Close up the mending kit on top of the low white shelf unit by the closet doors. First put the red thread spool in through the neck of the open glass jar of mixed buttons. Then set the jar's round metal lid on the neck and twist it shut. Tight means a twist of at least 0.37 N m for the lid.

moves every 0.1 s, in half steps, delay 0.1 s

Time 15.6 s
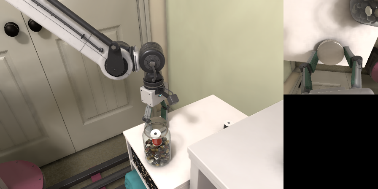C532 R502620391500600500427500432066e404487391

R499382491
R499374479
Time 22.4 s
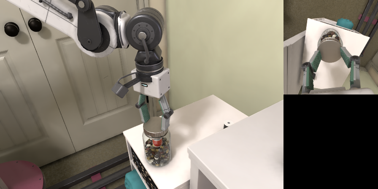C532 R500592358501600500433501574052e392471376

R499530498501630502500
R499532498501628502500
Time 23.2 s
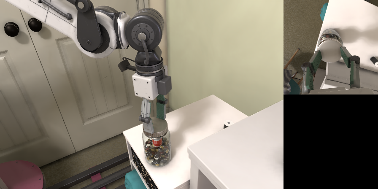C532 R500592357501600500563499577052e392472376

R497536502502628503500
R497536502502624503500
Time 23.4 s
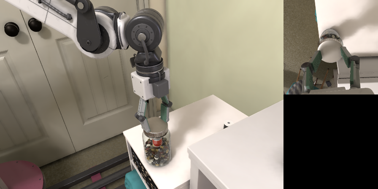C532 R500592357501600500588499548052e392472376

R497536502499616503500
R498536504500604504500
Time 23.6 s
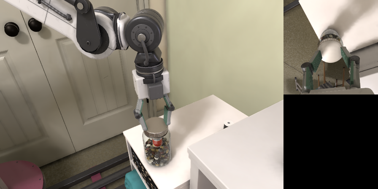C532 R500593357502600500600498506052e392472376

R498536504500594504500
R498536504502586503500
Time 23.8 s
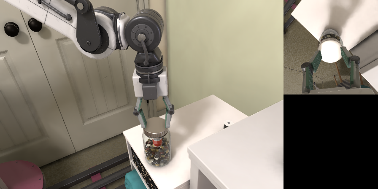C532 R500593357501600500599499484052e392472376

R498536504502582503500
R498536504502582503500
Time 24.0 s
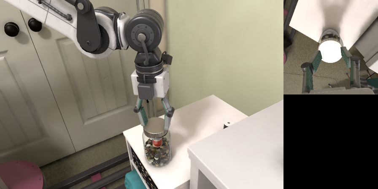C532 R500593357501600499592499460052e392472376

R498536504502582503500
R500536504502578503500
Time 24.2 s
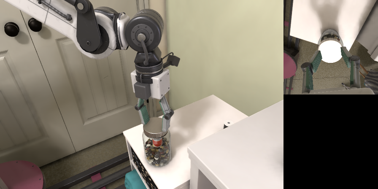C532 R500593357501600499576499435052e392472376

R500536504502570503500
R500536504502550503500
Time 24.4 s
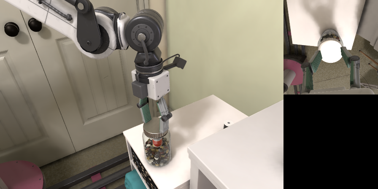C532 R500593357501600499565499424052e392472376

hold
hold
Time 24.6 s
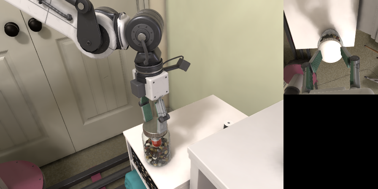C532 R500593357500600499554499416051e392472376

hold
hold
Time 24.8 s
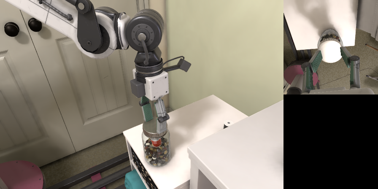C532 R500593357500600499553499415051e392472376

hold
hold
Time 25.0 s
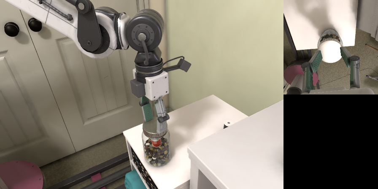C532 R500593357500600499553499415051e392472376

hold
R502536503503504501500
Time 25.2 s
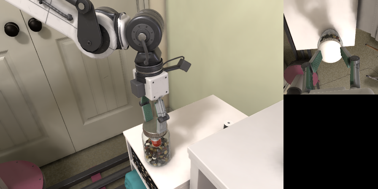C532 R500593357500600499553499415051e392472376

hold
hold
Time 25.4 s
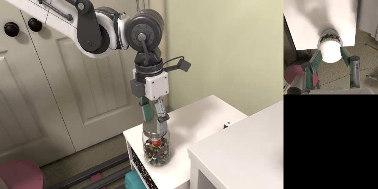C532 R500593357501600499553499415051e392472376

hold
hold
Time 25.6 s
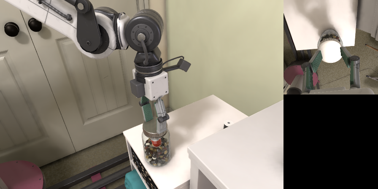C532 R500593357501600499552499415051e392472376

hold
hold
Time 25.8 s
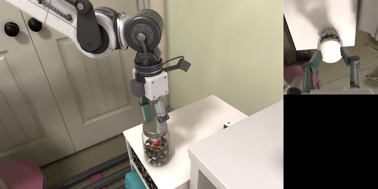C532 R500593357501600499552499415051e392472376

hold
hold
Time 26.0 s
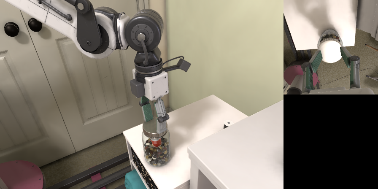C532 R500593357501600499552499415051e392472376

hold
hold
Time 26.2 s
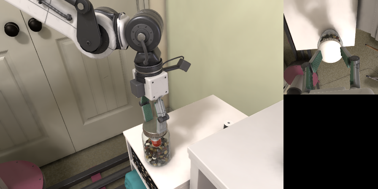C532 R500593357501600499552499415051e392472376

hold
hold
